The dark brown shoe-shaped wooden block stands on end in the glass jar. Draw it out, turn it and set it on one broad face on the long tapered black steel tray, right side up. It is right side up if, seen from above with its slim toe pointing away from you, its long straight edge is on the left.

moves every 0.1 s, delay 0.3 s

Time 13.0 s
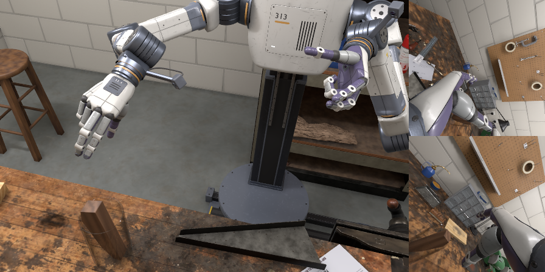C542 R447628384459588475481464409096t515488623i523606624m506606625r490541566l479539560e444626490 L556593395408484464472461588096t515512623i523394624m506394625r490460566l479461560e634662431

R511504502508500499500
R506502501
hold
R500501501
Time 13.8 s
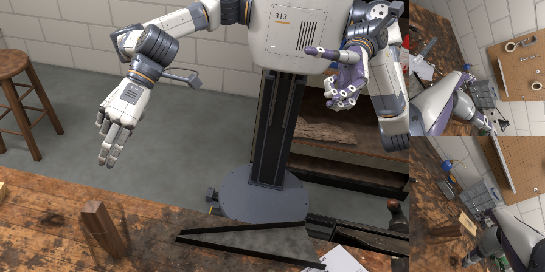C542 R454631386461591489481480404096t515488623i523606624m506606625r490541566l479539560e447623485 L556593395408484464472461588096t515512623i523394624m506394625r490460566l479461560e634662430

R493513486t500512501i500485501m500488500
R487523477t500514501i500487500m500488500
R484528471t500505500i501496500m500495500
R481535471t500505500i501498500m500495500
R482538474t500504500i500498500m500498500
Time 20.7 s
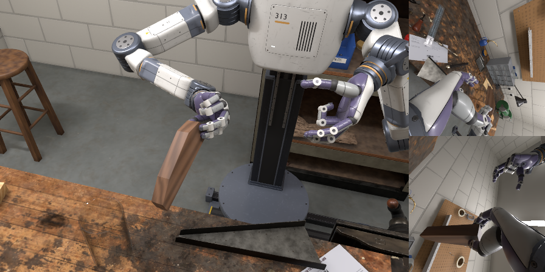C542 R498625392454472416588471462027t516524624i524566625m507566625r490543556l478542551e442641504 L550610386400502495495430571084t515503624i524404625m506403625r490460566l478461560e635660430

R524506510490490518500 L492521487515513496500
R524506510490491518500 L490519489515513497500
R523506510489490517500 L488517492515513497500
R523505509490490516500 L485514496515513496500
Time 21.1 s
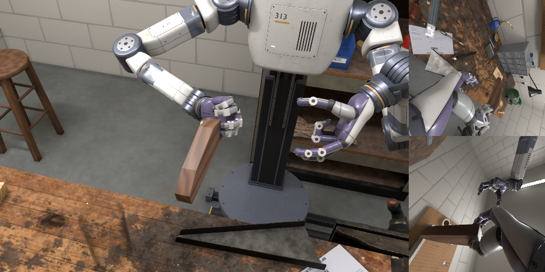C542 R507627396471455416596486475027t516524624i524566625m507566625r490543556l478542551e443643505 L548617382401506511501418558084t515503624i524404625m506403625r490460566l478461560e634659428

R522505508490491516500 L483511499514513496500
R518504507492493513500 L479509503514512496500
R514503505493494510500 L478507505513512496500e484481492
R507501503496496506500 L481504506511509497500e490481492
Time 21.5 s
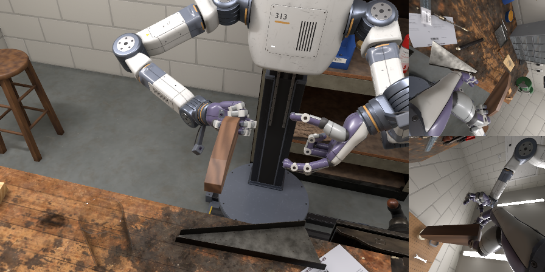C542 R517629400496438421599507489027t516524624i524566625m507566625r490543556l478542551e443641503 L542624380405506531506407537084t515503624i524404625m506403625r490460566l478461560e626653425

L486501506508507498500e494485494
L492500504e496492497
hold
L500500500500500500500
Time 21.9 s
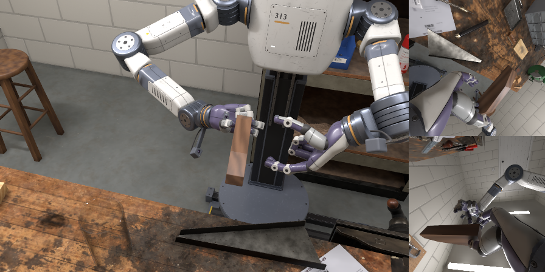C542 R521630401506434425599516494027t516524625i524566625m507566625r490543556l478542551e442639502 L535625382410504544507403522084t515503624i524404625m506403625r490460566l478461560e621646422

hold
hold
L500500500
L499500501501500500500t500494500i500506500m500505500
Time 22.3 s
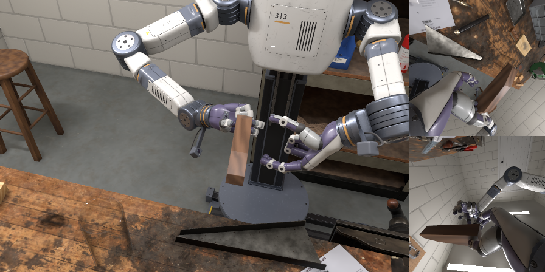C542 R521630401506434425599516494027t516524625i524566625m507566625r490543556l478542551e442639502 L534625383411503546507402520084t515503624i524404625m506403625r490460566l478461560e621645421

Rt505541481 L495502503503499501500
L490504506506499502500t500494500i500506500m500505500e501503501
L484507509508498502500t500494500i500506500m500505500e501505502
L481506511509498502500t500494500i500506500m500505500e502503501
L481504511506498502500t500494500i500506500m500505500e501501500
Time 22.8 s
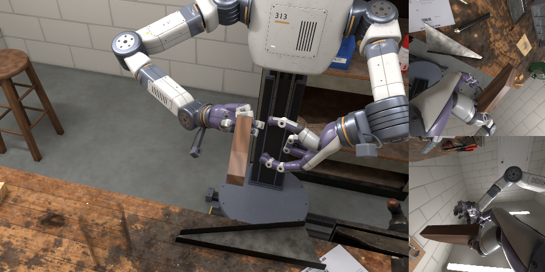C542 R521630402506434425599516494027t517524624i524566625m507566625r490543556l478542551e442639502 L532626384411501545508402517073t515497624i524410625m506408625r490460566l478461560e620646422

L483501509503499501500t500495500i500505500m500505500e498499500
L486499507t500495500i500505500m500505500e495498500
L487499507t500496500i500505500m500505500
Lt500496500i500505500m500505500
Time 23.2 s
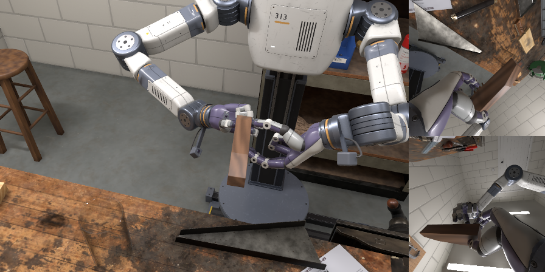C542 R521630401506434425599516494027t518524624i524566625m507566625r490543556l478542551e442640502 L525628388410495543510401509059t515490624i524417625m506415625r490460566l478461560e621646422

L496500502t500496500i500505500m500505500
Lt500496500i500499500m500505500
R501500500 Lt500496500i500499500m500505500
Lt500496500i500503500m500502500
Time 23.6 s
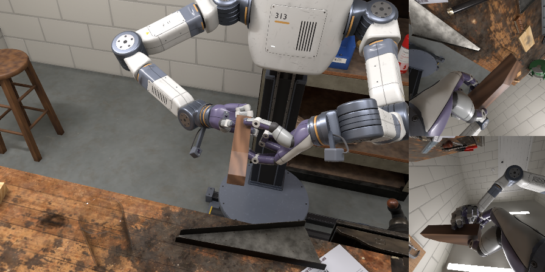C542 R521630402506434425599516494027t517524624i524566625m507566625r490543556l478542551e442639502 L522628389410495543509401508048t515485624i524422625m506421625r490460566l478461560e619646422

Rt503541482i496479493 Lt501482497i499511499m500509498r500499498l501500498
Lt502470492i499517497m500515495r500500497
Lt503466490i498518496m500517494r500500497l501500497
Lt503465489i498519496m499519494r500500497
Lr500500497l501500497
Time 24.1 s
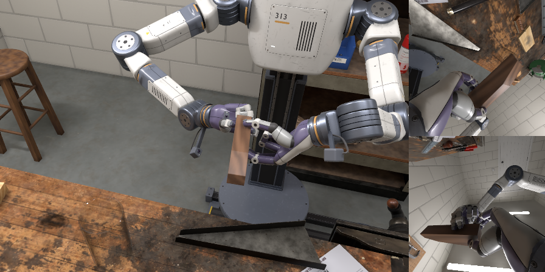C542 R521630401506434425598516494027t517524624i523566625m507566625r490543556l478542551e442640502 L522628389410495543509401508044t515482624i524423625m506423625r490460565l479461559e619646422

Lr500500497
Lr500500497l500500498
Lr500499497l500500498
Rt501522494i499489497m499489496
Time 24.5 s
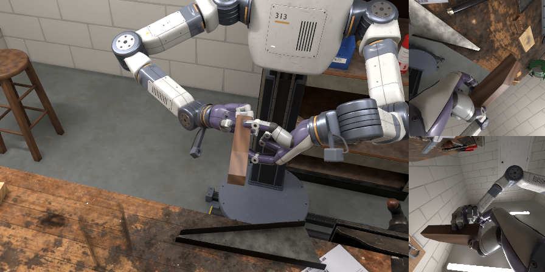C542 R522630401506434425598516494027t517524624i523566625m507566625r490543556l478542551e442640502 L522628389410495543509401508043t516481624i523424625m506423625r490460562l479461556e619646422

R500500501t500499500i500499500m500499500 Lr500499498l500499498
R500501501t500498500i500502500m500502500
Rt500497500i500504500m500504500
R500501501t499492499i500511499m500510499r500499502l500499501 Lt502466489r499499499l500499499
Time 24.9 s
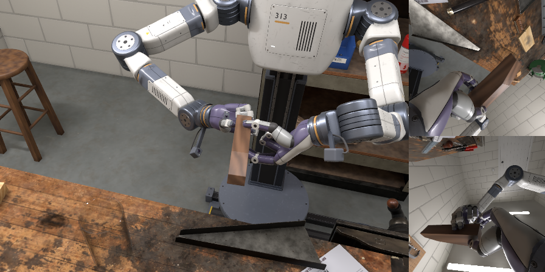C542 R522630401506434425598516494028t517523624i523566625m506566625r490543556l478542551e443640502 L522628389410495543510401508043t516481624i523424625m505423625r490459558l479461553e619646422

Rt499486499i500517499m500516499r500496504l500498505
R500504505t499490500i500512500m500512500r500499505l500499504
R499509511t499496500i501505500r500499503l501498504 Lt501466489r500498499l500499499
R498517519t499501500r500501504l501499504 L501501500498501499500
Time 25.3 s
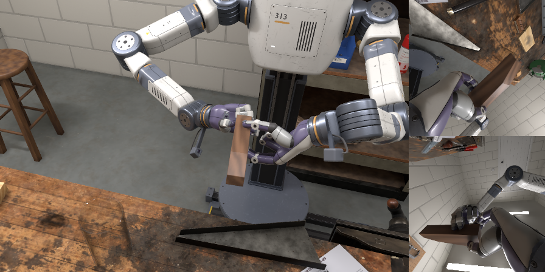C542 R522630402506434426599516494042t517517624i523574625m506574625r490543557l478541551e442640502 L522628389410495543509401508043t516481624i523423625m505423625r490459557l478459552e619646422

R498523526r500500504l501499504 L503504499496503497500
R498528532 L505508497493505495500
R498531536r500500502 L507512495490508492500e507482493
R497530534 L509516494488509490500e508478491
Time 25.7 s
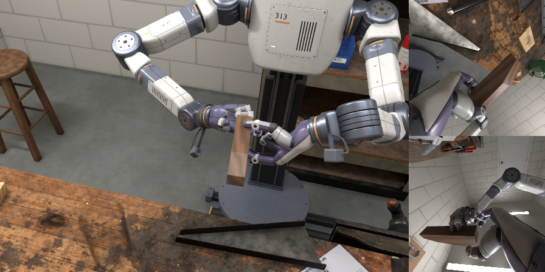C542 R521635407506434425599516494058t515510624i524583625m506583625r490541562l479539557e441641507 L522628389410496543509401509043t515481624i523423625m505423625r490457556l478458551e619646422

R498524528r500499501l500500501 L511517493486510489500
R499515518r500499501 L511518493486510489500
R500507508 L510517493486511489500
L509518494486511488500
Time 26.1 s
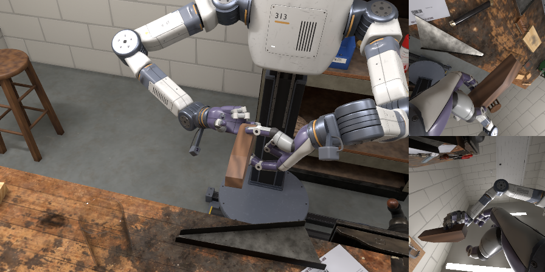C542 R520646419506434425598516494057t515511624i524583625m506583625r490541565l479539559e440643515 L525634388415512552500402522043t515481624i523423625m505423625r490457556l478458550e621639419

L509517494486510488500
L509517495486510488500
L509517495486510489500
L509518495486511489500
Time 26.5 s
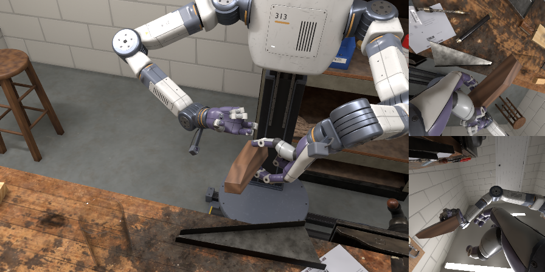C542 R520649423506434426598516494057t515511624i524583625m506583625r490540566l479539560e440643516 L529641385427534559490409540043t515481624i523423625m505423625r490457556l478458550e620634418

L509518495486511489500
L509517495486510489500
L509518495486510489500
L509518495486510489500
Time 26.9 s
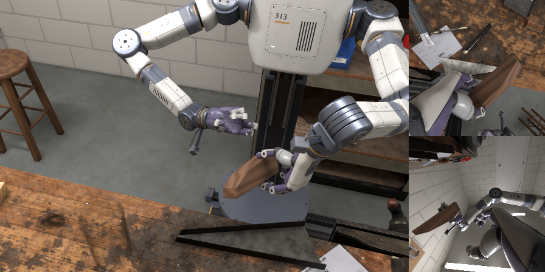C542 R520649423506434426598516494057t515511624i524583625m506583625r490540566l479539560e440643516 L533648384440553560484418556043t515481624i523423625m505423625r490457556l478458550e619632417

L509519495486511488500
L509519496486511488500
L508518496486510489500
L509518496486510489500
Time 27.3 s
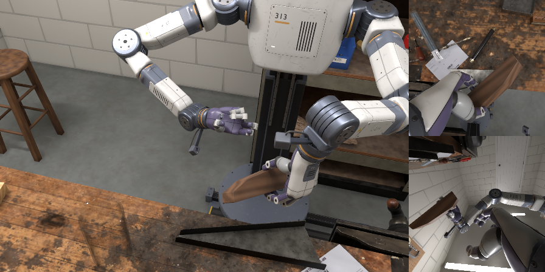C542 R520649423506434426598516494057t515511624i524583625m506583625r490540566l479539560e440643516 L538657381460573555482435573043t515481624i523424625m505423625r490457556l478458550e619630417

L509519496486510489500
L509519496486511489500
L509519497486511489500
L509519497486511489500e506498499
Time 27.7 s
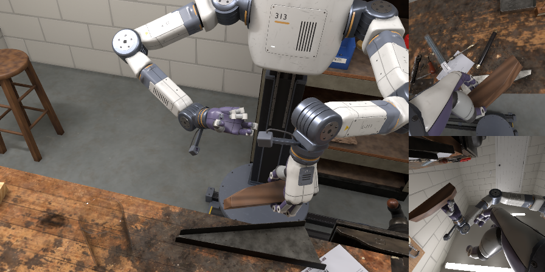C542 R520649423506434426599516494057t515511624i524583625m506583625r490540566l479539560e440643516 L542665379480587545484452586043t515481624i523424625m505423625r490457556l478458550e620630417

L509520497486510489500e506501500
L509521496486510489500e505501500
L510525497486510489500
L511527496486510489500
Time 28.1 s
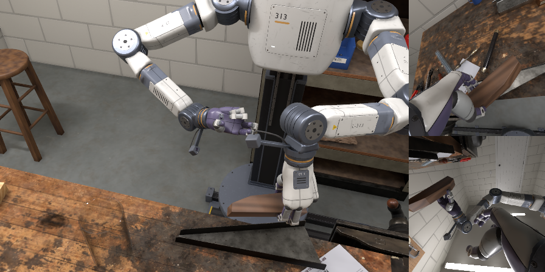C542 R520649423506434426599516494057t515511624i524583625m506583625r490540566l479539560e440643516 L546672378496595532490468594043t515481624i523424625m505423625r490457556l478458550e622631417

L511530496487510489500e506514503
L510528496488509491500e505515503
L508525497490507493500
L506515498493505495500
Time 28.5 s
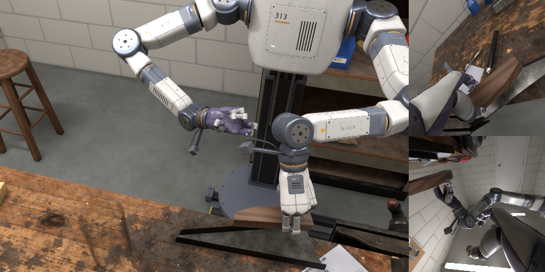C542 R520649423506434426598516494057t515511624i524583625m506583625r490540566l479539560e440643516 L550681375514598513500487599043t515481624i523424625m505423625r490457556l478458550e624632417

L503507500
hold
hold
hold
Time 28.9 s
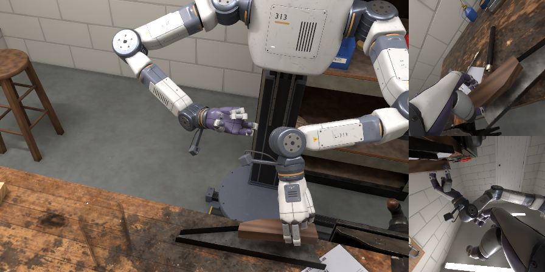C542 R520649423506434425599516494057t515511624i524583625m506583625r490540566l479539560e440644516 L554690373525597498510500600043t515481624i523424625m505423625r490457556l478458550e625637418

L500507500501499501500
L500514500502499501500
L501518500502499501500
L501516500502499501500
L500514500501499502500
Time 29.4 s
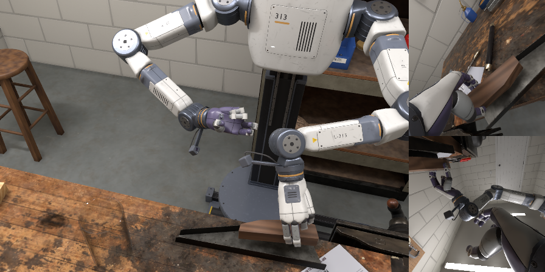C542 R520649423506434426598516494057t515511624i524583625m506583625r490540566l479539560e440644516 L554693374525597498510500600043t515481624i523424625m505423625r490457556l478458550e625638419

L500511500501499502500
L500509500
L500508500
L500505500501500500500
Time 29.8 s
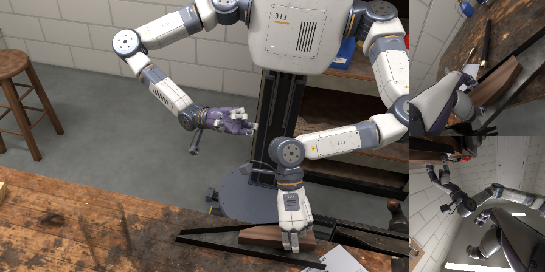C542 R520649423506434426598516494057t515511624i524583625m506583625r490540566l479539560e440644516 L554699373524597500509498600043t515481624i523424625m505423625r490457556l478458550e625641420

hold
hold
hold
Lt501482496i500510498m500509498
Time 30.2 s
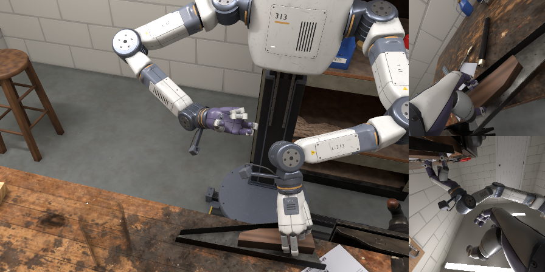C542 R520649423506434426598516494057t515511624i524583625m506583625r490540566l479539560e440643516 L554701373523597501508497600043t514481624i523424625m505423625r490457556l478458550e625642420

Lt501500500i500500501m500501500
Lt500502500i500498500m500498500
Lt500503500i500496500m500496500
Lt500507500i500494499m500494500r500501502l500501501
Lt500505500r500504504l501502505
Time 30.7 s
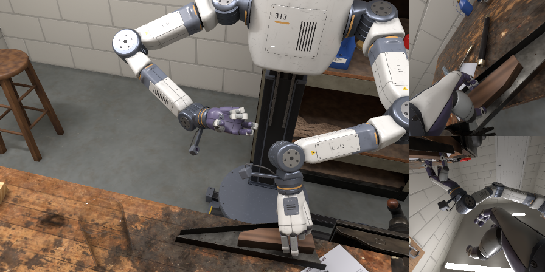C542 R520649423506434426598516494057t515511624i524583625m506583625r490540566l479539560e440644516 L554701373524597502508496600045t515483624i523423626m505422625r490457556l478458550e625642420

Lt500502500i500499500m501500500r500501505l500501504
Lr500501503l500500504
L500496500i500502500r500499504l501501504
L500489500
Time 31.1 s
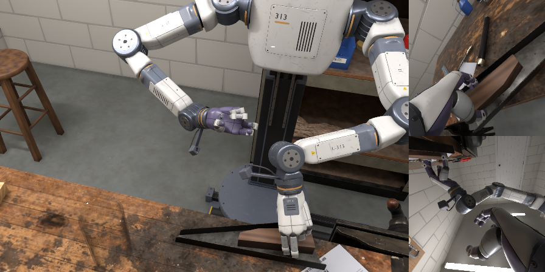C542 R520649423506434426599516494057t515511624i524583625m506583625r490540566l479539560e440644516 L554701374524597502508496600057t514489624i523417625m505417625r490459559l478460553e625642420

L500479500t501499500r500499503l501501503
L499472501r500500502e501484495
L499465505
L497457511r500501501
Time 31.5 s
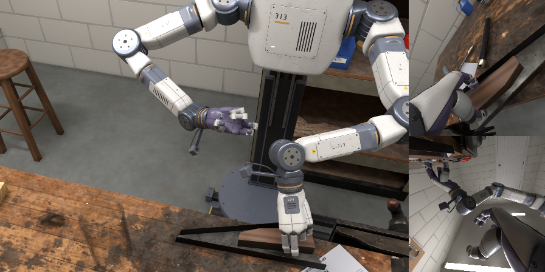C542 R520649423506434426599516494057t515511624i524583625m506583625r490540566l479539560e440644516 L554699374523597502508496600054t514488624i523419625m506419625r490459563l479461558e625642420

L496452516r500501501
L494451519500500500500
L495458518
L495466516e496484497
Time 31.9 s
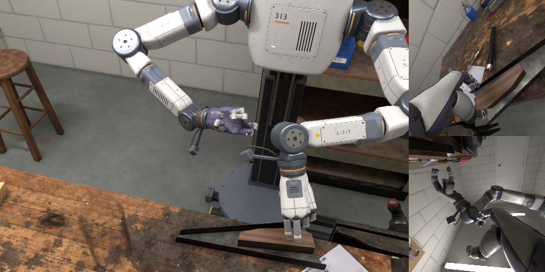C542 R520649423506434426598516494057t515511624i524583625m506583625r490540566l479539560e440643516 L554685376523597502508496600053t515487624i523419625m506419625r490459565l479461559e626636418

L497478510e498488498
Le499493499
L500497501
hold
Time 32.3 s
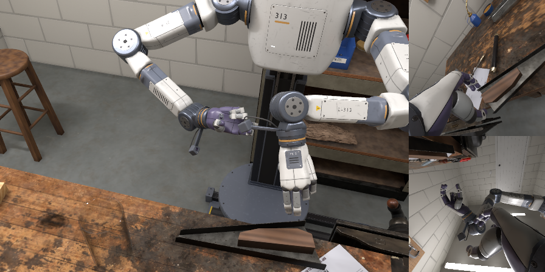C542 R520649423506434426599516494057t515511624i524583625m506583625r490540566l479539560e440643516 L552669383523597501508497600053t515487624i523419625m506419625r490460566l479461559e625628416

hold
hold
hold
hold
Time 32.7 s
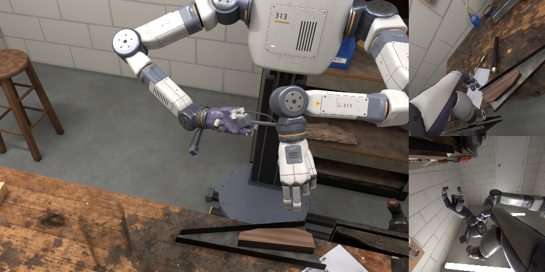C542 R520649423506434426598516494057t515511624i524583625m506583625r490540566l479539560e440643516 L552668383523597502508497600053t515487624i523419625m506419625r490460566l479461559e625627416

hold
hold
hold
hold
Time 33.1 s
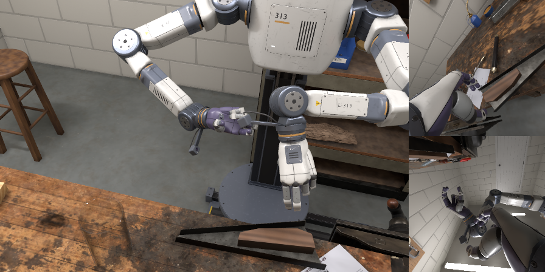C542 R520649423506434426599516494057t515511624i524583625m506583625r490540566l479539560e440643516 L552668383523597502508496600053t515487624i523419625m506419625r490460566l479461559e625627416

hold
hold
hold
hold
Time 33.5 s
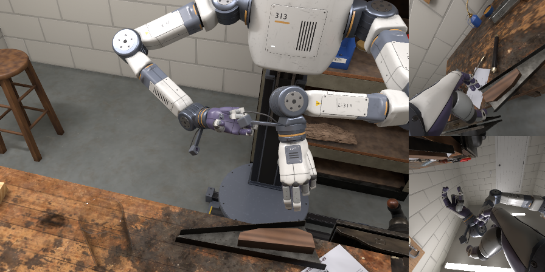C542 R520649423506434426599516494057t515511624i524583625m506583625r490540566l479539560e440643516 L552668383523597502508496600053t515487624i523419625m506419625r490460566l479461559e625627416

done
